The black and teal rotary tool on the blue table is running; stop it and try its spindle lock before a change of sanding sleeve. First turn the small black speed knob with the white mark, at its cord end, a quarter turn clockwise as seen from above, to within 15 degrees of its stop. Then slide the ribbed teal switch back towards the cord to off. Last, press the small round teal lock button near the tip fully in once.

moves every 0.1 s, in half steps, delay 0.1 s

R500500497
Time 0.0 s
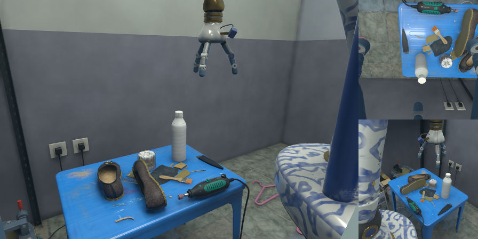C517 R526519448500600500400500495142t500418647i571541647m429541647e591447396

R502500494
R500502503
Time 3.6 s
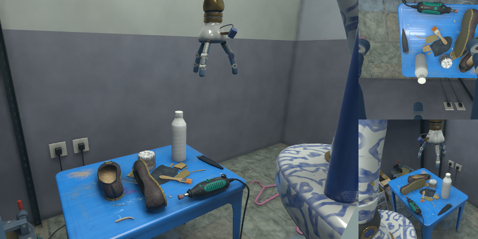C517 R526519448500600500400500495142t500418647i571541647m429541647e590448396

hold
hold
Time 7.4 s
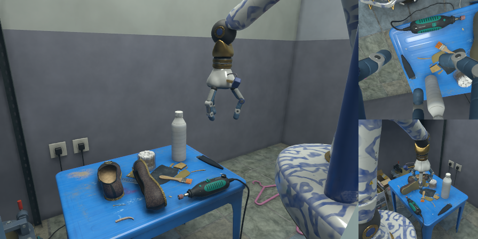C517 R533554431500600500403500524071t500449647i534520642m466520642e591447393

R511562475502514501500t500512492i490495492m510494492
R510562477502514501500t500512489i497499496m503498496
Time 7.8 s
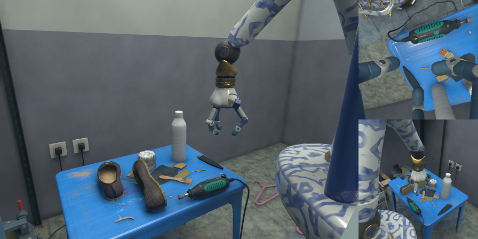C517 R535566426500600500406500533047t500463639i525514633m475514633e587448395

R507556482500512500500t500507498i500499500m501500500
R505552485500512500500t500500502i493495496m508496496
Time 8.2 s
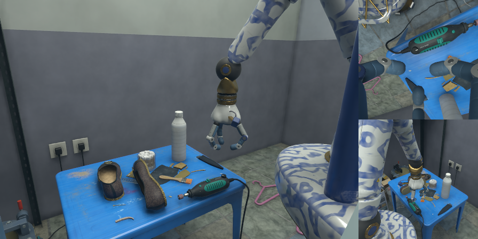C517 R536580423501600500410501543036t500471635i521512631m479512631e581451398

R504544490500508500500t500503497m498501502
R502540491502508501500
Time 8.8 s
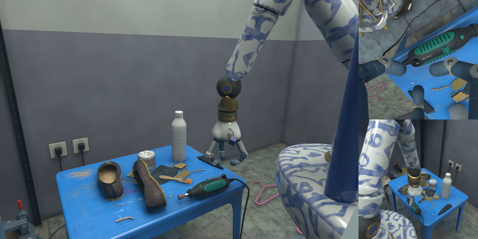C517 R537592421500600500414500550036t500473633i522513632m478513633e572457402

R501514498500504500500
R501512498
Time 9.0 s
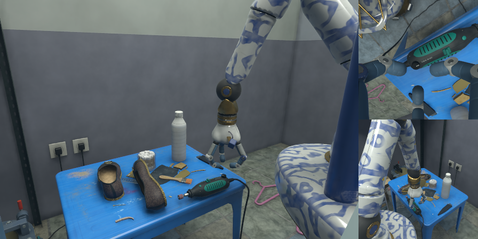C517 R537594421500600500414500552037t500474633i522513633m477513633e570458402

hold
hold
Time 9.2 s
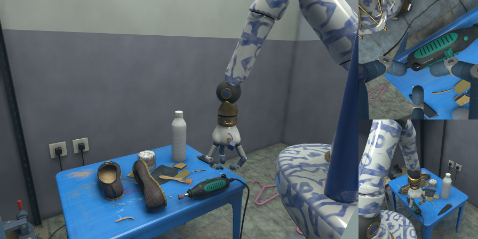C517 R537595421501600500415501552037t500474633i522513633m477513633e569459403

Rm501500500
hold
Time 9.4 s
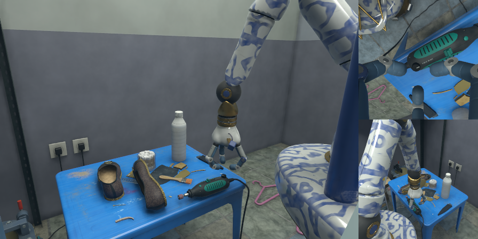C517 R537595421500600500415500552037t500474633i522513633m477513633e569459403

hold
hold
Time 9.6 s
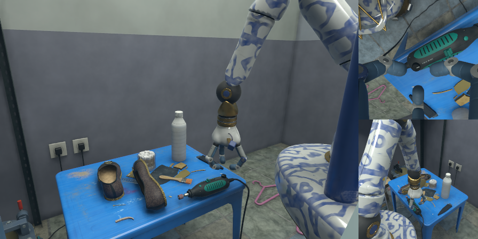C517 R537595421500600500415500552036t500474633i522513633m478513633e569459403

hold
hold
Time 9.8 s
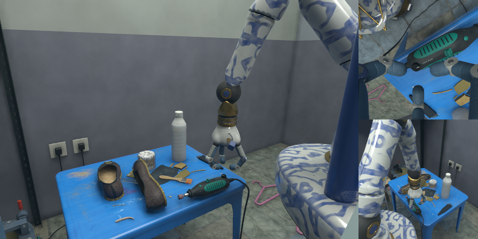C517 R537595421500600500415500552036t500474633i522513633m478513633e569459403

hold
hold
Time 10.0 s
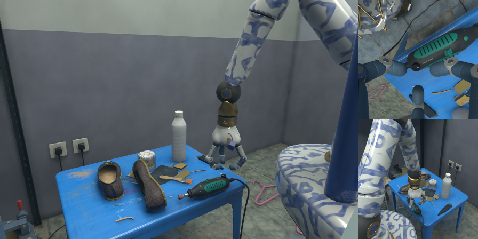C517 R537595421500600500415500552036t500474633i522513633m478513633e569459403

hold
hold
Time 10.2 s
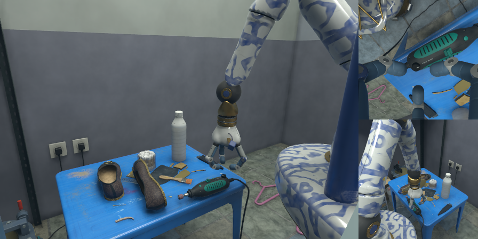C517 R537595421500600500415500552036t500474633i522513633m478513633e569459403

R500504500502502501500i500499500
R502514507502510501500t500505500i496497500m504497500
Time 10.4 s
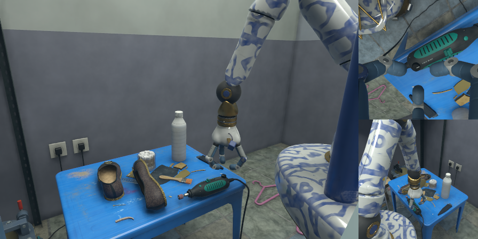C517 R537595421500600500415500552036t500474633i522513633m478513633e569459403

R505526512500518500500
R505538515500524500500t500504500i496498500m504497500
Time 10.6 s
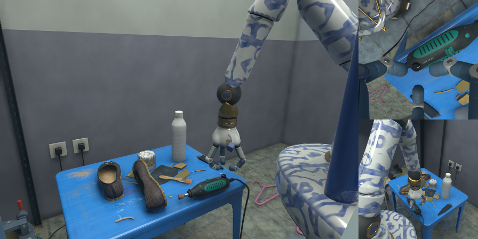C517 R537596421500600501416500555034t500475633i522513633m479512633e568460403

R505544512500528500500t500503500i496498500m505498500
R505536507500522500500t500503500i496498500m505498500
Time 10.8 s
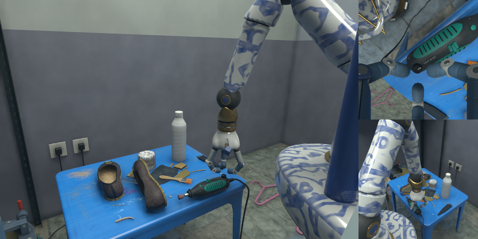C517 R537601424500600500423500564026t500479633i518511633m482510633e566462405

R502524501500514500500t500503500i496497500m505498500
R500512500t500504500i496497500m505497500
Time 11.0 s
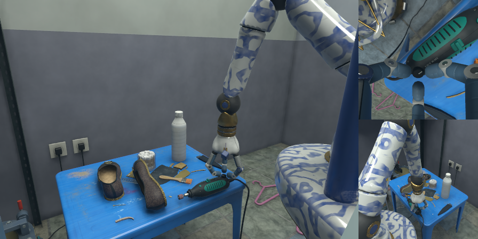C517 R538605424500600500428500569021t500481633i516509633m485509633e563465407

R500504500502502501500t500504500i496497500m504497500
R501500498t500504500i495498500m505497500
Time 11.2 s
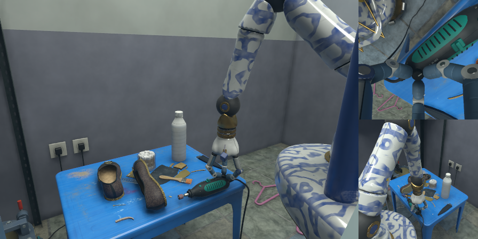C517 R538606425500600500429500570016t500483633i514508633m488507633e562466408

Rt500504500i495498500m499500500
Rt500502498i497499497m503498497
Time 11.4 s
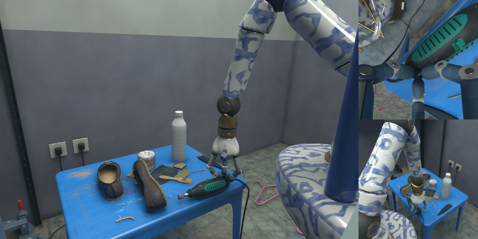C517 R538606425500600500429500571013t500485633i512507633m489507633e562466407

Rt500503497i495497496m506496495
hold
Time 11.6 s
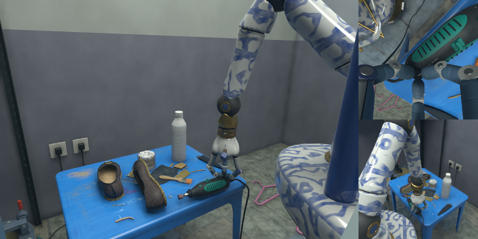C517 R538605424500600500429500571012t500486633i511507633m488507633e562466407

Rt500502499m506497497
Rt500503498m507497496
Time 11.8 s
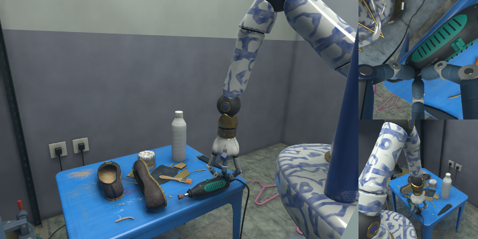C517 R538606424500600500429500571012t500485632i511507632m488506633e562466407

R500502497500502500500i495497496m507496496
R500506497500516500500i494496495m508496495
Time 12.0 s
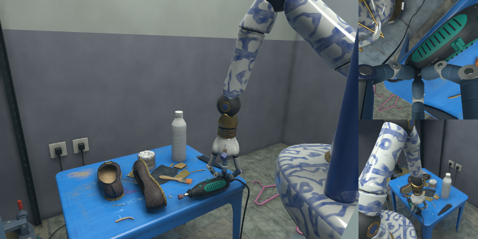C517 R538606424500600500429500571011t500485632i511506632m489506633e562466407

R500510497500534500500t500504497i493496495m509496495
R500512497500552500500t500505497i492496495m509495495
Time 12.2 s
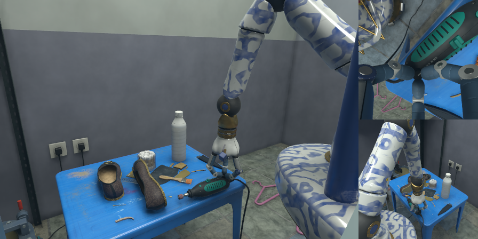C517 R538606425500600500435500576012t500485632i512506632m489507632e562466407

R500510497500564500500
R498510496498576499500t500506497i489497494m509492494
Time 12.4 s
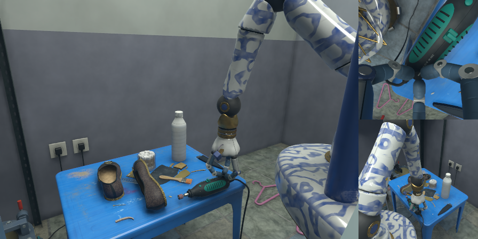C517 R538606425500600500452499588012t500485631i513505632m490508632e561466406

R498510496498584499500
R498510496500590500500t500507497i487498493m510489492
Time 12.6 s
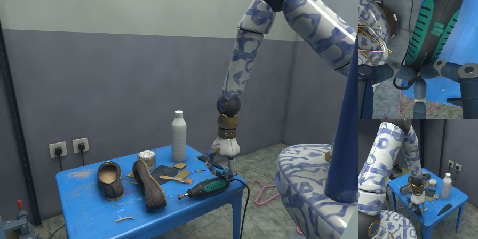C517 R538606425500600500479500598012t500485631i513504631m490509632e560467405

R498510496500594500500
R498510496500592500500t500508496i486498492m511488490
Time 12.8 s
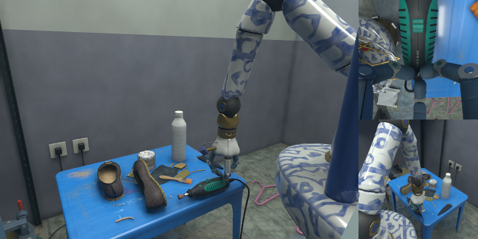C517 R538606425500600500503500600012t500485631i513504631m490509632e559467403

R498510496501590498500
R498510496501584498500i484497491m512487490
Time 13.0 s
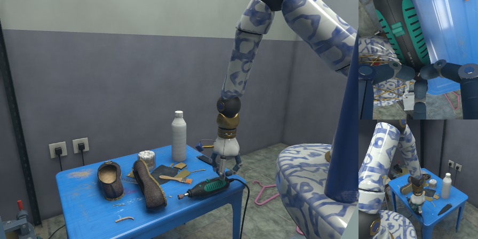C517 R538606424500600500544500590012t500486631i513505631m490509632e557467401

R498510496500578500500t500509495i484497490m513486489
R498510496500566500500
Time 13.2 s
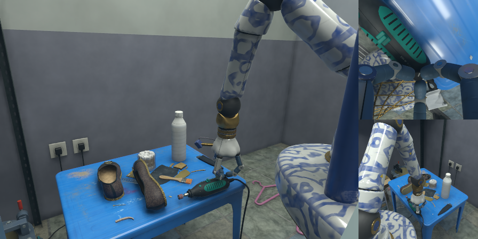C517 R538606424500600500568500573012t500486631i513505631m489510632e556467398

R498510496500554500500i482496489m514485487
R497510497500532500500
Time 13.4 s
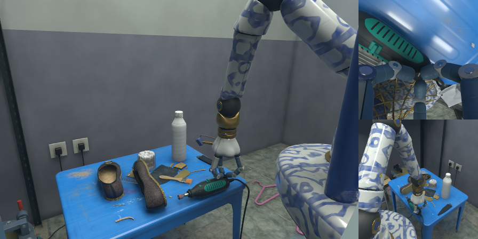C517 R538606424500600500583500556012t500486631i513505631m489510632e555468396

R497510497500514500500
hold
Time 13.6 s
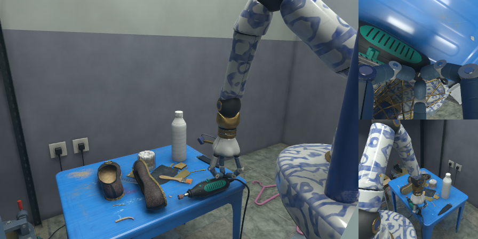C517 R538606425500600500588500548012t500486631i512505631m489509632e554468395

Ri482497489m514484487
hold
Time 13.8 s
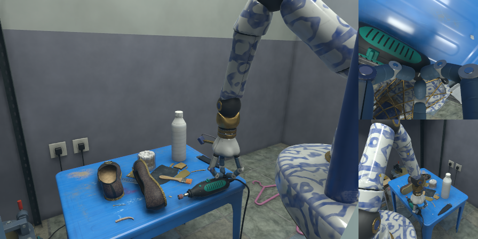C517 R538606425500600500588500547012t500486631i512505631m489509632e554468395

hold
R498510496
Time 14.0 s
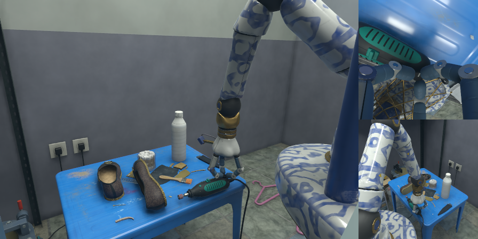C517 R538606425500600500588500547012t500486631i512505631m489509632e554468395

hold
Rm514485487
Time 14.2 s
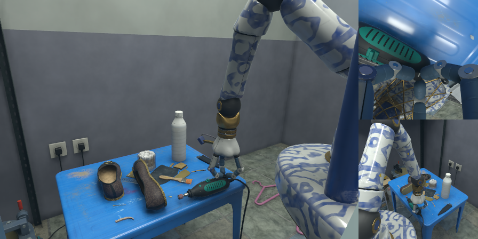C517 R538606425500600500588500547012t500486631i512505631m489509632e554468395

R498506496t500504498i492498496m507493495
R498500496t500499500i499500500m501500500
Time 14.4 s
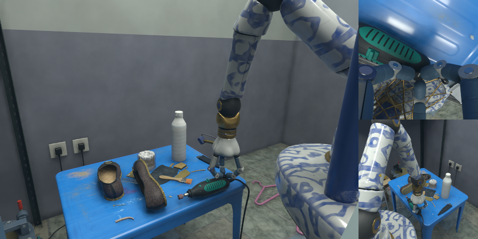C517 R538606425500600500588500547012t500486631i512505631m489509632e554468395

R498498496i501500500m499500500
R497496497t500498500i502501500m498501500
